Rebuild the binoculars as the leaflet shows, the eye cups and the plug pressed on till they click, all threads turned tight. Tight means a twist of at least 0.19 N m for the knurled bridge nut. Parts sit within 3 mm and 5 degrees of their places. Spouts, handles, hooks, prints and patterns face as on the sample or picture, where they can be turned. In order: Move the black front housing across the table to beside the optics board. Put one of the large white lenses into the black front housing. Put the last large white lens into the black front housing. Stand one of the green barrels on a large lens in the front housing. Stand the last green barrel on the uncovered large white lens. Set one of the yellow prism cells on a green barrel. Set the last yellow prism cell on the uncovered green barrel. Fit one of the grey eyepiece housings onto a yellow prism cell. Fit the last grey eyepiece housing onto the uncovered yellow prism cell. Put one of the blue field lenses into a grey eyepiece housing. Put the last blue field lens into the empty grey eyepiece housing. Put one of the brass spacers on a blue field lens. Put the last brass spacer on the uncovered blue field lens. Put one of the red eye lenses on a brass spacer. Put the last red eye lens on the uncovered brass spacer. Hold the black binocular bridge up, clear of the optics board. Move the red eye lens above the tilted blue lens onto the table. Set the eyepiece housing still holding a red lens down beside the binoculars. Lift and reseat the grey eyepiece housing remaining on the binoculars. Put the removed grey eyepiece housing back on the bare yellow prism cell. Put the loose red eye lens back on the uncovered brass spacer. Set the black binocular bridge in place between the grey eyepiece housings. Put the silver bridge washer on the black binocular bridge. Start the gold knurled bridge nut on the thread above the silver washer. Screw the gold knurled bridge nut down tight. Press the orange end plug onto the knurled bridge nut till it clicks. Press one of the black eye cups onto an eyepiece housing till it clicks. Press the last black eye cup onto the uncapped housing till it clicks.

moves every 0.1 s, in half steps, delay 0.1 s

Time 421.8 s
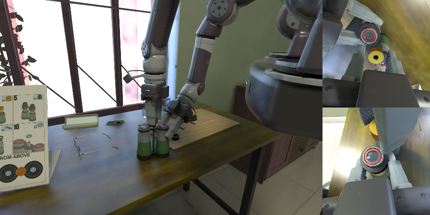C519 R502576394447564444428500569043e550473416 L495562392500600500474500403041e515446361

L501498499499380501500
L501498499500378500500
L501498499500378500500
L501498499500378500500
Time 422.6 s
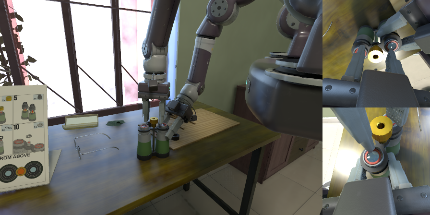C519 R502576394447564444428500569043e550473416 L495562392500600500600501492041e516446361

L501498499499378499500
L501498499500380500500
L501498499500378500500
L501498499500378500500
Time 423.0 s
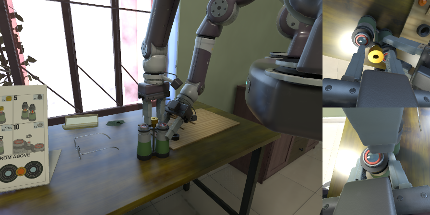C519 R502576394447564444428500569043e550473416 L495562392500600500569500572041e516446361

L500500500499378501500
L501500499499378501500
L501498499500378500500
L500498497500378500500
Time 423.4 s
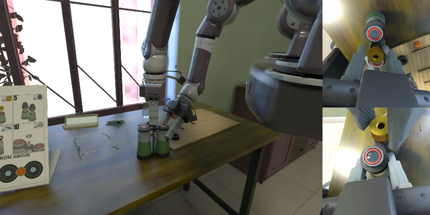C519 R502576394447564444428500569043e550473416 L494562392500600500489500599041e516446361

L500498497500378500500
L501498499500378500500
L501498499500378500500
L501498499499378501500
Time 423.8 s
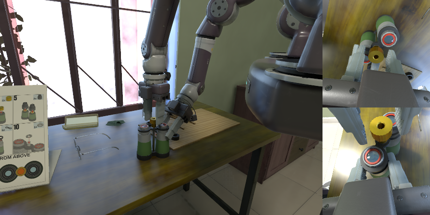C519 R502576394447564444428500569043e550473416 L494562392500600500417500555041e515446361

L501498499499390501500
L501500499500412500500
L501500499500440500460
L500498497500472500500
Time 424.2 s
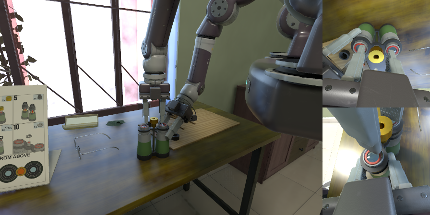C519 R502576394447564444428500569043e550473416 L495562392500600500402500481041e515446361

hold
hold
L501498499501516501500
L501498499501542501500
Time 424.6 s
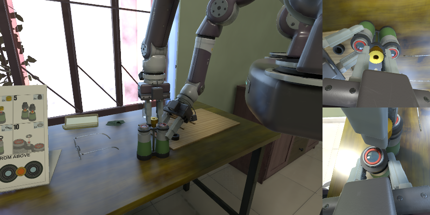C519 R502576394447564444428500569043e550473416 L494562392500600500405500468026e515446361

L501498499500572500500
L501498499500598500500
L501498499500614500500
L501498499500622500500
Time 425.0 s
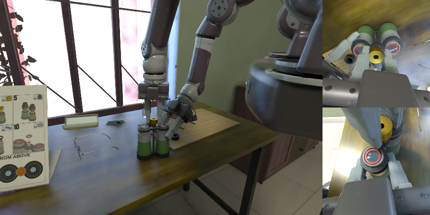C519 R502576394447564444428500569043e550473416 L494562392500600500401500515026e515446361

L501498499500622500500
L501498499501620499500
L501498499501622499500
L501498499501622499500
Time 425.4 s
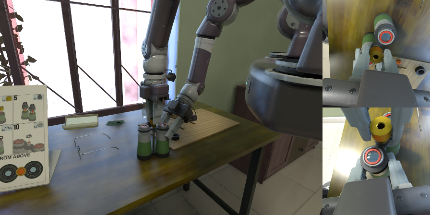C519 R502576394447564444428500569043e550473416 L494562392500600500448500585026e516446361

L501498499501622499500
L501498499501624499500
L501498499503622500500
L501498499503622500500
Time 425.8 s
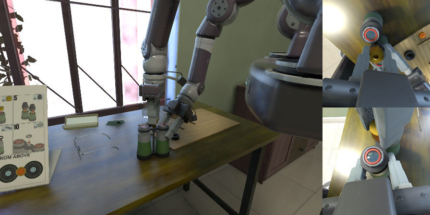C519 R502576394447564444428500569043e550473416 L494562392500600499533501594026e516447361

L501498499501620499500
L501498499501622499500
L501498499501622499500
L501498499501622499500
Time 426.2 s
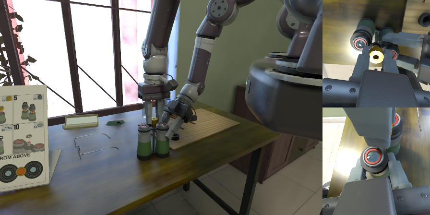C519 R502576394447564444428500569043e550473416 L494562392499600500594501535026e516447361

L501498499501624499500
L501498499501622499500
L501498499501622499500e496498504
L501498499500622500500
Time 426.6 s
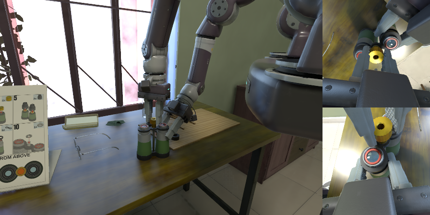C519 R502576394447564444428500569043e550473416 L494563392500600500587500450026e516447361

L501498499500622500500
L501498499500622500500
L501498499500622500500
L501498499500622500500
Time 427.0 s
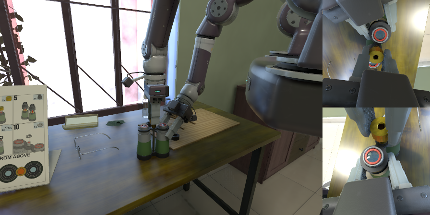C519 R502576394447564444428500569043e549473416 L494563392500600500517500401026e515446361

L501498499500610500500
L501498499501588499500
L501498499501558499500
L501498499500526500500
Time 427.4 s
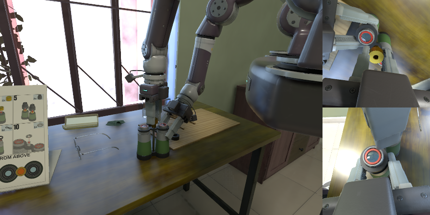C519 R502576394447564444428500569043e549473416 L494563392500600500442500418026e515446361

hold
hold
L501498499500500500515
hold
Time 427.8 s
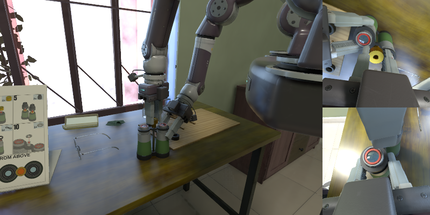C519 R502576394447564444428500569043e549473416 L494563392500600500433500425026e515446361

hold
hold
L501498499501496499500
L501498499500474500500
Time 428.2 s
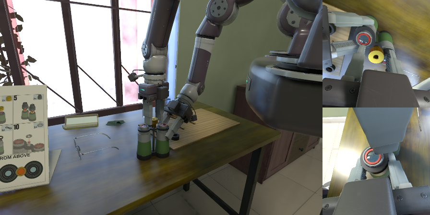C519 R502576394447564444428500569043e549473416 L494563392500600500433500425041e515446361

L500498497500448500500
L500498497500418500500
L501498499500398500500
L501500499499386501500
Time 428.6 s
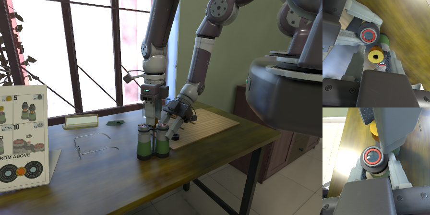C519 R502576394447564444428500569043e549473416 L494562392500600500472500404041e515446361

L501500499499384501500
L501498499500384500500
L501498499500386500500
L501498499500386500500
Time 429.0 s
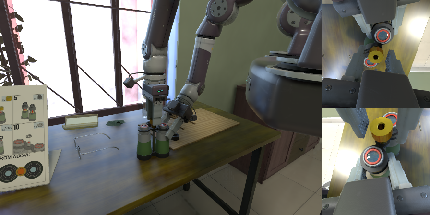C519 R502576394447564444428500569043e549473416 L494562392500600500551500414041e515446361

L501498499500386500500
L501498499500386500500
L500498497500384500500
L501498499499384499500
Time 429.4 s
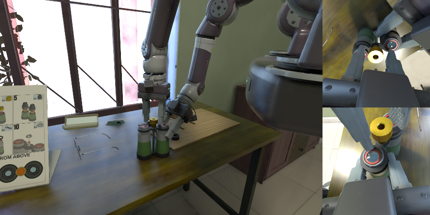C519 R502576394447564444428500569043e549473416 L494562392500600500598500480041e515446361

L501498499499386499500
L501500499500386500500
L500500497499384501500
L501498499500386500500
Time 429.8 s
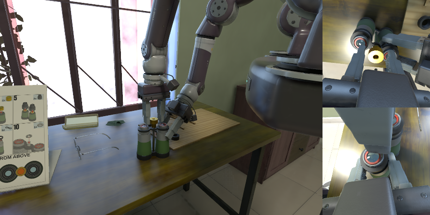C519 R502576394447564444428500569043e549473416 L494563392500600500581500558041e515446361

L501498499500386500500
L501498499500384500500
L501498499500388500500
L501498499500406500500
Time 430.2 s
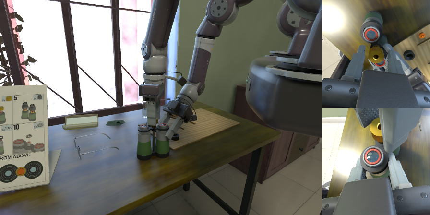C519 R502576394447564444428500569043e549473416 L494562392500600500512500599041e515446361

L501498499500428500460
L501498499500460500500
hold
hold
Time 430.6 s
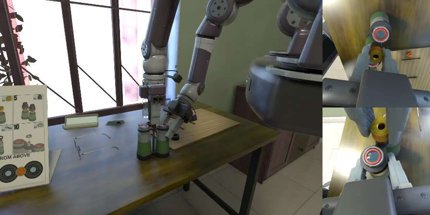C519 R502576394447564444428500569043e549473416 L494562392500600500468500595027e515446361

L501500499500506500500
L501500499500534500500
L501500499500566500500
L501500499500582500500
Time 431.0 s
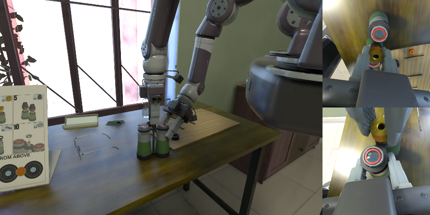C519 R502576394447564444428500569043e549473416 L494562392500600500484500599026e515446361

L501500499500584500500
L501500499500584500500
L501500499500584500500
L501500499501586499500
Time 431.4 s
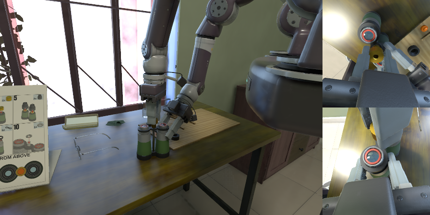C519 R502576394447564444428500569043e549473416 L494562392500600500543500590026e515446361

L501500499501578499500
L501500499501550499500
hold
hold
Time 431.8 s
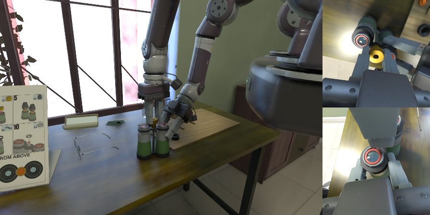C519 R502576394447564444428500569043e549473416 L494563392500600500578501562026e515446361

hold
L501500499501522499500
L501500499501540499500
L501500499501530499500
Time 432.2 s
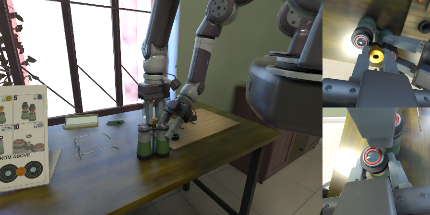C519 R502576394447564444428500569043e549473416 L494563392500600500584501554026e515446361

L501500499501512499500
hold
hold
L501500499501522499500
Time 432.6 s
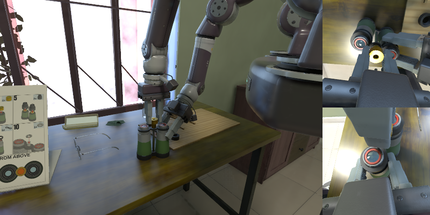C519 R502576394447564445428500569043e549472416 L494563392500600500589501546026e515446361

L501500499501540499500
L501500499501530499500
L501500499501512499500
hold
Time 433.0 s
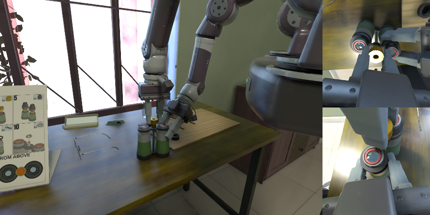C519 R502576394447564445428500569043e549472416 L494563392499600500596501529026e515446361

hold
L501500499501534499500
L501500499501568499500
L501500499501586499500
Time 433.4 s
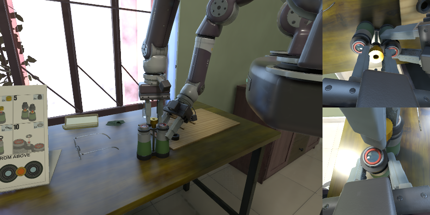C519 R502576394447564445428500569043e549472416 L494563392499600500599501513026e515446361

L501500499501586499500
L501500499501586499500
L501498499500584500500
L501498499500586500500
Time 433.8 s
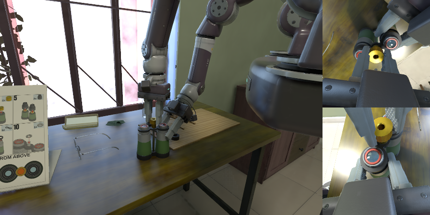C519 R502576394446564445428500570043e549472416 L494563392500600500589500454026e515446361

L501498499500580500500
L503498497500552500500
L503498497500522500500
hold
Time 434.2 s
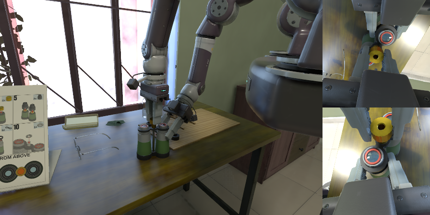C519 R502576394446564445429500570043e550472416 L494563392500600500561500421026e515446361

hold
R501500499500498500519 L503498497500504500517
hold
L501498499
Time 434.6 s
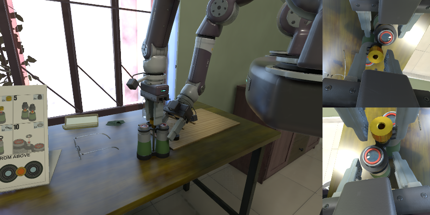C519 R502576394446564445428500570062e550472416 L495563392500600500559500420044e515446361

hold
hold
hold
R501496499 L501498499500498500500
R509490505 L501492499500492500500
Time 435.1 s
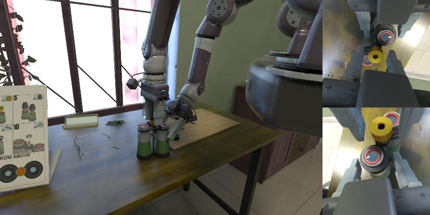C519 R502576394447564445428500569062e549473416 L495563392500600500559500419043e515446361

R518480513 L501482499500482500500
R525468523 L501470499500470500500
R531462528 L501464499500462500500
R524470524500500497500 L501470499500460500500
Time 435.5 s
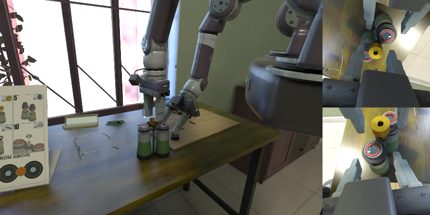C519 R506571398446564445428500570062e552469418 L495558392500600500571500430043e516444360

R514482518500504489500 L500478497500456500500
R502494518499512469500 L500484497500444500500
R498500523499520448460 L500484497500432500500
R495506526503526435460 L500484497500424500500
